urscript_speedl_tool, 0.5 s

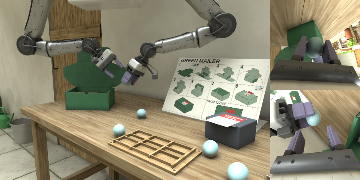R -92 87 1002, 70 71 -6, -71 71 6, 58. L -31 134 975, -55 83 7, -51 -27 -81, 41. Base. Camera 291, 0 18 98, 100 0 0

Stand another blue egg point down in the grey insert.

speedl(in_tool([0.000, 0.000, 0.000, 0.00, 0.00, 0.00]), a=5) # right
rq_move(99) # right
speedl(in_tool([-0.041, -0.021, 0.002, -0.06, -0.12, -0.96]), a=5) # left
rq_move(155) # left
set_base([0.000, 0.000, 0.000])
